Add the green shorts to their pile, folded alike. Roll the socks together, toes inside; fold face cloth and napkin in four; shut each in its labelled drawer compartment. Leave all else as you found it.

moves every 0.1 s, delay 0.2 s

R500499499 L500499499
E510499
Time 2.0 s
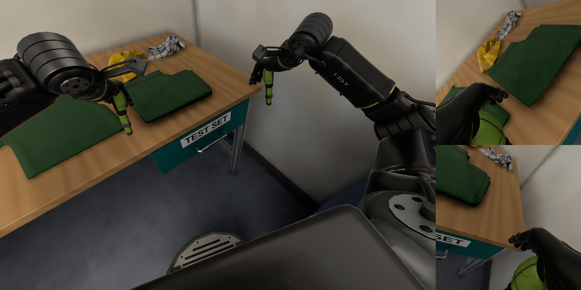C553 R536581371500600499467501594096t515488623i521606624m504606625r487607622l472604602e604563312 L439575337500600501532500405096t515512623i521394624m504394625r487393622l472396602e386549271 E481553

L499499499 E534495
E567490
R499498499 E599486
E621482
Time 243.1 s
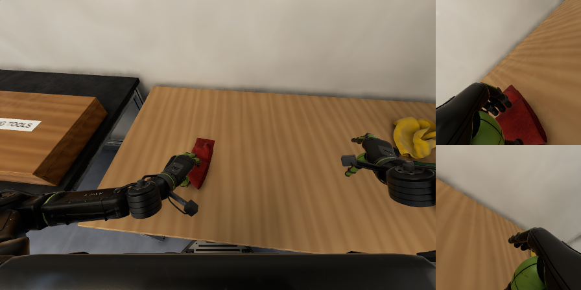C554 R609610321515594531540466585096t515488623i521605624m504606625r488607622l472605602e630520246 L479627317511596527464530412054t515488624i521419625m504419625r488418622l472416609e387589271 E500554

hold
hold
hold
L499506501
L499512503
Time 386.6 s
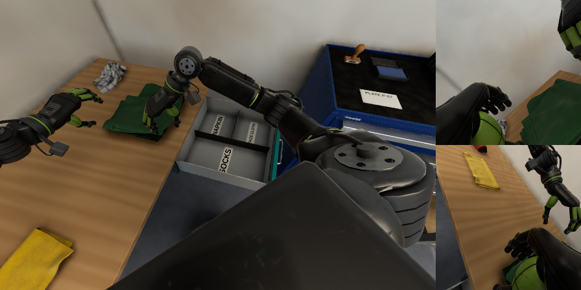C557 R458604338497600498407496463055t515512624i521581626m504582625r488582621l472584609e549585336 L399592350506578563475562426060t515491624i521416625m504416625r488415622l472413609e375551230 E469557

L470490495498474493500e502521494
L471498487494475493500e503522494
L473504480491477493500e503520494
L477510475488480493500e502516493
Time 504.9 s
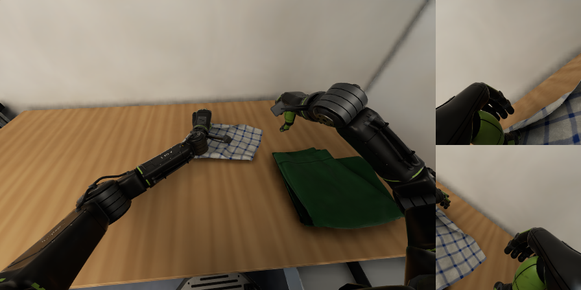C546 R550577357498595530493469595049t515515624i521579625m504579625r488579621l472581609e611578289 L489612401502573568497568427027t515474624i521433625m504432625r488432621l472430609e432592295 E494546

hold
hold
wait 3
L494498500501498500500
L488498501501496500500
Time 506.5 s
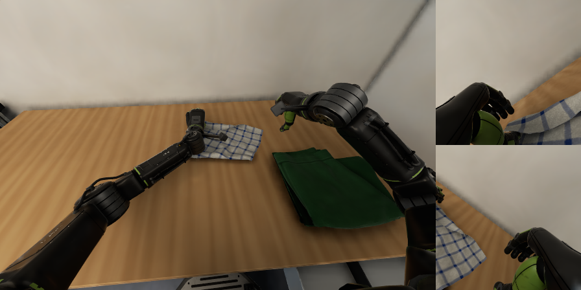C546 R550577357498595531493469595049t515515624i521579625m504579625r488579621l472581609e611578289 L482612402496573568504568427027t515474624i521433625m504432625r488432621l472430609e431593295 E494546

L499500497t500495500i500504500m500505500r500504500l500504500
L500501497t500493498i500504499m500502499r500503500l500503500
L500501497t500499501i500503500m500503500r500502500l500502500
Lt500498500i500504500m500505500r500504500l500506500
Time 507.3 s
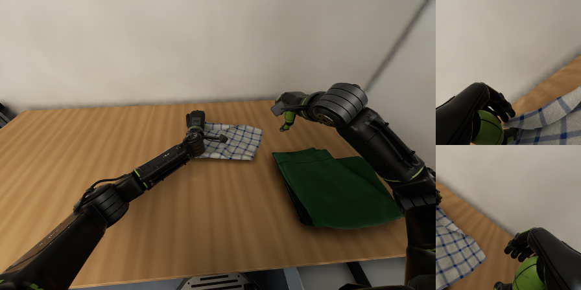C546 R550577357498595531493469595049t515515624i521579625m504579625r488579621l472581609e611578289 L482613401496573568504568427013t515467624i521439625m504440625r488441621l472441610e431594294 E494546

L499500498i500504500m500505500r500505500l501506500
Lt500497500i500505500m500505500r500505500l501506500
Lt500496500i500505500m500505500r500505500
Li500505500m500505500r500505500
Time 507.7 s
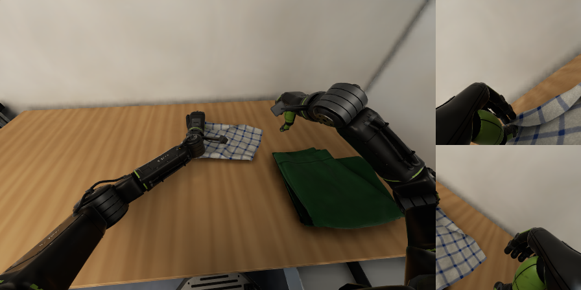C546 R550577357498595531493469595049t515515624i521579625m504579625r488579621l472581609e611578289 L482613400496573568504568427004t515464624i521444625m504445625r488447622l472448610e430594294 E494546

Lt500496500i500506499m500506499
Lt500496500i500506499m500504500
Lt500494500
Lt500493500
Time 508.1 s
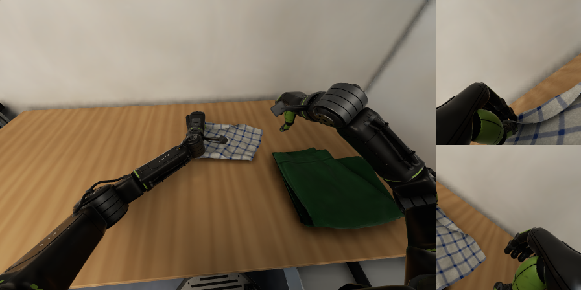C546 R550577357498595531493469595049t515515624i521579625m504579625r488579621l472581609e611578289 L482613400496573568504568427000t515462625i521449626m504451626r488453622l473451610e430594293 E494546

Lt500490497i499506498m500504498
Lt502477491i498512495m501507496
Lt504467483i498518491m501510494
Lt504465483i498519491
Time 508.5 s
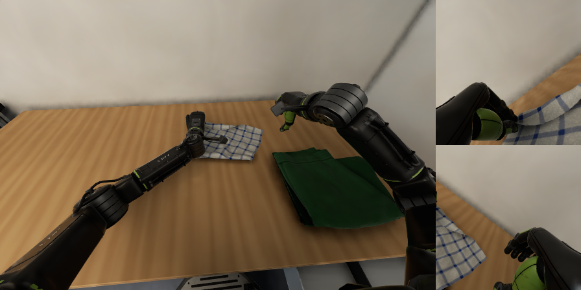C546 R550577357498595531493469595049t515515624i521579625m504579625r488579621l472581609e611578289 L482613400496573568504568427000t515461626i521450626m503452626r488453622l473451610e430594294 E494546

Lm502509495
Lt504468484
hold
hold
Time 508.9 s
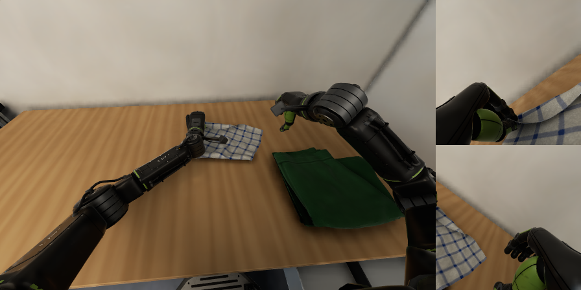C546 R550577357498595531493469595049t515515624i521579625m504579625r488579621l472581609e611578289 L482613400496573568504568427000t515458625i522449626m503454625r488453622l473451610e430594294 E494546

hold
Lm500509495
hold
hold
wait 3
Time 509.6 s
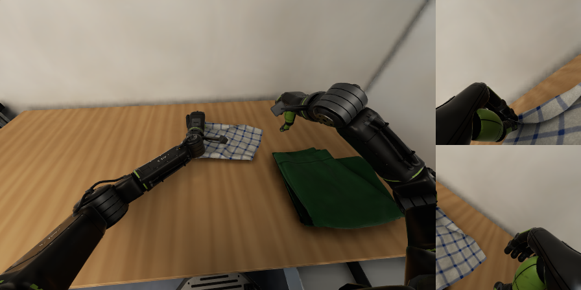C546 R550577357498595531493469595049t515515624i521579625m504579625r488579621l472581609e611578289 L482613400496573568504568427000t516458625i522450626m506453626r488453622l473451610e430594294 E494546

R500501503 L499497499
R500503508501500500500 L499495499
R500506512502499500500 L499492498
R501508515503499500500 L499489497499500500500
R502509517503500501500 L499487497e495493504
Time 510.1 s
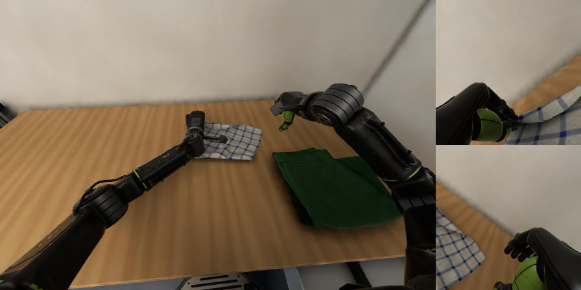C546 R550579360498595531493469595049t515515624i521579625m504579625r488579621l472581609e611579289 L482612400496573568504568427000t516458625i522450626m506453626r488453622l473451610e430594294 E494546

R502509517503500501500 L499487496
R501510517503499500500 L499487494
R501511516503499500500 L499485494499500500500
R501511516503500500500 L499484493498500500500
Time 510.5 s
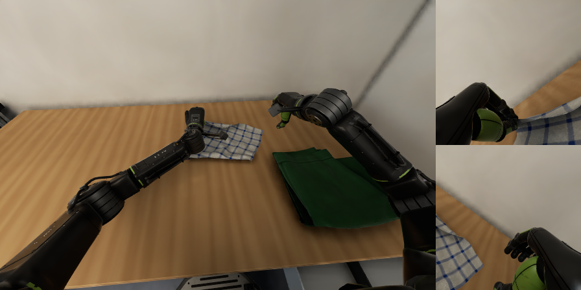C546 R551582367497594535493465594049t515515624i521579625m504579625r488579621l472581609e610581288 L482608399496574567504568426000t516458625i522450626m506453626r488453622l473451610e428592295 E494546

R501511516503500500500i500499500m500499500r500499500l500499500 L498483491498500500500
R501511514 L497483489498500499500
R501511513502500500500t501501500m500500501 L497483487498500499500
R501510512503500500500m500499500l500499500 L497483485498500500500
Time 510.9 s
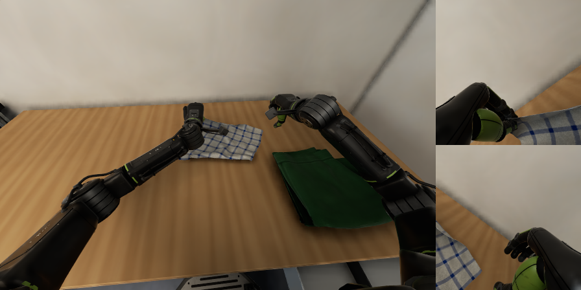C546 R552588375496592538492462592049t515515624i521579625m504579625r488579621l472581609e608584288 L481601396496575566504566425000t516458625i522450626m506453626r488453622l473451610e426590295 E494546

R501510510m500499500r500499500 L497483485498500500500e491492501
R501508508502500500500t500501500i500499500 L497484487498500500500
R501507507 L496487488498500500500
R500505505 L497491490
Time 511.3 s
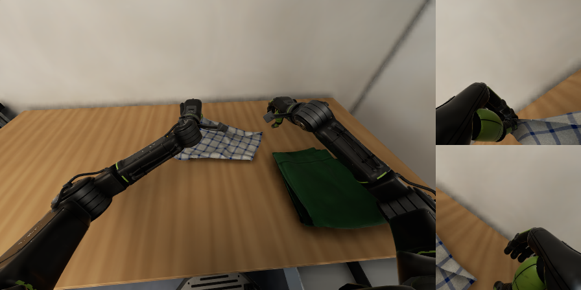C546 R553594381496591541492459591047t515516625i521578625m504578625r488578622l472580609e607587288 L480594389496577563504563423000t516458625i522450626m506453626r488453622l473451610e422589295 E494546

R500502503501500500500 L498493494499500500500
R499500501 L499496497
L499497498
hold
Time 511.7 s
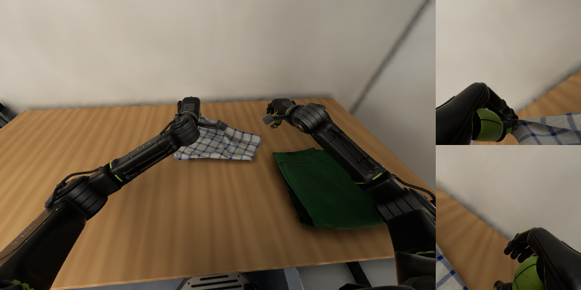C546 R553596384496591542492458590046t515516625i521577625m504578625r488578622l472580609e606588287 L480590386496579562504562421000t516458625i522450626m506453626r488453622l473451610e420587295 E494546

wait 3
L499500499
R499499499e500497499 Le500498499
Re500494498 Le500495498
Re500493497 Le500493497
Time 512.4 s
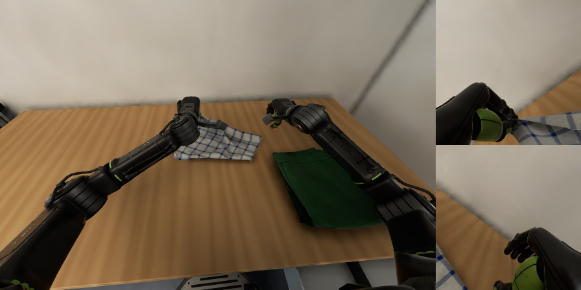C546 R553596384496591542492458590046t515516625i521577625m504578625r488578622l472580609e606588287 L479590386496579562504562421000t516458625i522450626m506453626r488453622l473451610e420587295 E494546

Re499492496 Le501493496
R499500499e499491495 Le501492496
Re499490495 Le501490496
Re498489495 Le501489495
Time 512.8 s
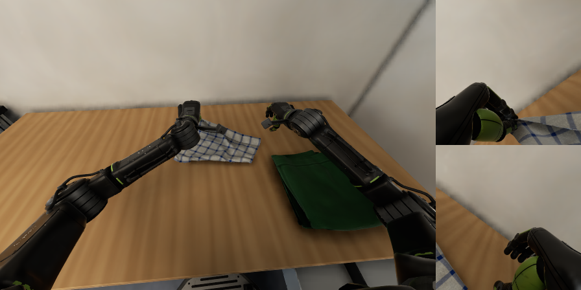C546 R553600384496591542492458590046t515516625i521577625m504578625r488578622l472580609e606589286 L479594386496579562504562421000t516458625i522450626m506453626r488453622l473451610e419588294 E494546

Re498488495 Le502488495
Re498488495 Le502488495
Re497488495 Le502489495
Re497488495 Le502488495
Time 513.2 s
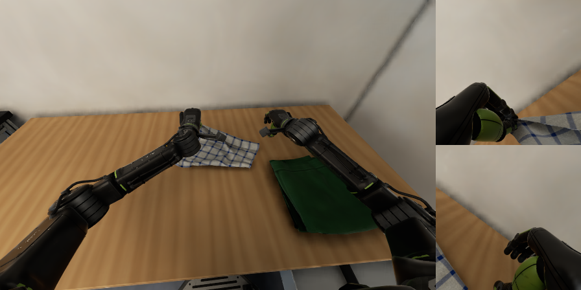C546 R553609384496591542492458590046t515516625i521577625m504578625r488578622l472580609e605593284 L479603386496579562504562421000t516458625i522450626m506453626r488453622l473451610e420592292 E494546

Re496488496 Le503487495
Re496487496 L500499498e503487495
Re497488496 Le503488496
R500498499e497491497 Le502490497
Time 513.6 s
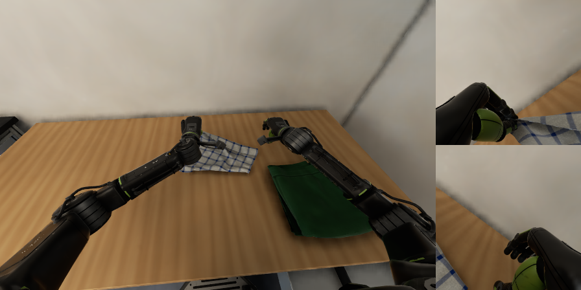C546 R553618384496591542492458590046t515516625i521577625m504578625r488578622l472580609e604596281 L479612386496579562504562421000t516458625i522450626m506453626r488453622l473451610e421596289 E494546

Re497493498 L499498499e502492498
Le502494498
hold
hold
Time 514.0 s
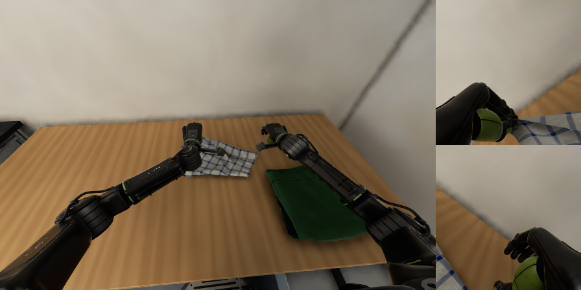C546 R553625384496591542492458590046t515516625i521577625m504578625r488578622l472580609e603598280 L479619386496579562504562421000t516458625i522450626m506453626r488453622l473451610e422598288 E494546

hold
hold
hold
hold
R497498495t500501500r500499500l500499500 L499496499
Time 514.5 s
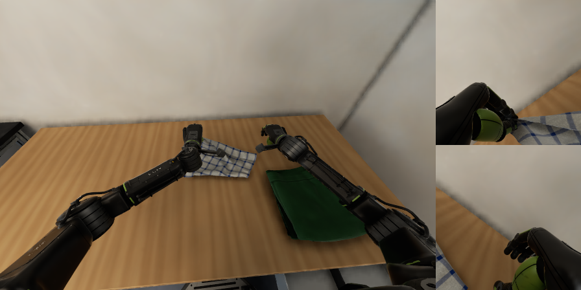C546 R553626384496591542492458590046t515516625i521577625m504578625r488578622l472580609e603599279 L480620386496579562504562421000t516458625i522450626m506453626r488453622l473451610e422599287 E494546

R493499491501501500500t500506500i500497500m500498500r500498500l500497500 L500494498
R490500487502502500500t500502500i500498500m500497500 L501492498499500500500
R487502485503502500500t500508499i500495500r500497500l500497500 L502490498
R486503485503502500500t500501500i500498500m500497500 L502489497498500499500
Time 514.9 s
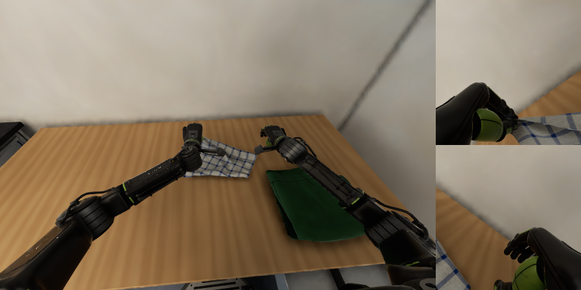C546 R551626381496590543493457590042t515519625i521576625m504577625r488576622l472578609e603600278 L480619386496579561504561421000t516458625i522450626m506453626r488453622l473451610e422598287 E494546

R485503485503502500500t500507499i500496500r500497500l500497500 L501489497
R485504486503503500500t500499500i500499500m500497500 L501489498499500500500
R484506487503503500500t500506499i500496500r500497500l500497500 L502489497498500500500
R484507488504503500500t500499500i500499500m500497500 L502489497
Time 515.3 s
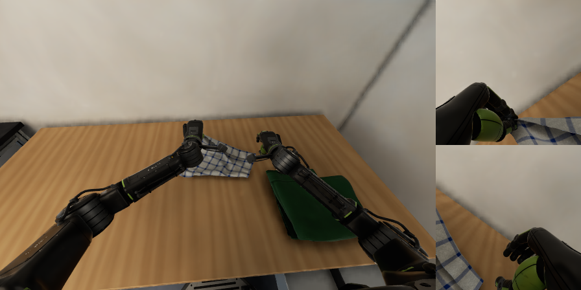C546 R546628375497588547496453588033t515524624i521572625m504573625r488573622l472575609e600605274 L481615385497580560505560420000t516458625i522450626m506453626r488453622l473451610e422597289 E494546

R484508489504502500500t500505499i500496499m500499499r500497500l500498500 L502490497498500500500
R485508491503502500500t500499501i500499500m500498500 L501491497
R487508493503502499500t500504500i500497500m500499500r500498500l500498500 L501491498499500500500
R491506495t500498501i500500501m500498501 L500493499499500500500
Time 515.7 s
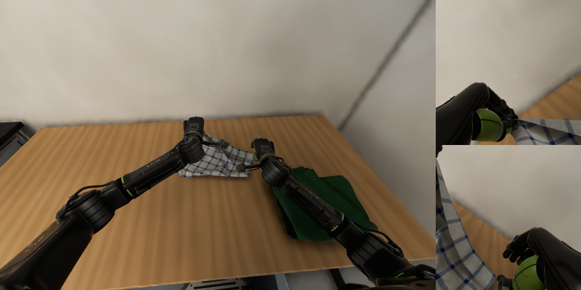C546 R539631371499585552500448585028t515527623i521568625m504570625r488570622l472572609e594612270 L482611384497582557505557418000t516458625i522450626m506453626r488453622l473451610e423595290 E494546

R494504497501501500500t500507499i500496500m500498500 L500495499
R496502498t500498500i500501500m500499500
hold
hold
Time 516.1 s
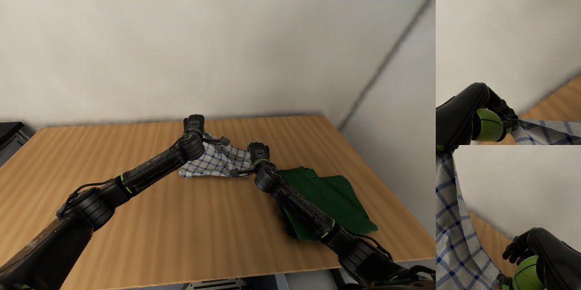C546 R536634369501584554501446584023t515529624i521566625m504568625r488569622l472571609e589615268 L482609384497583556505556417000t516458625i522450626m506453626r488453622l473451610e423594291 E494546

hold
R498500500
R495501500501500500500i500499500
R491502500501501500500i500499500e492502503
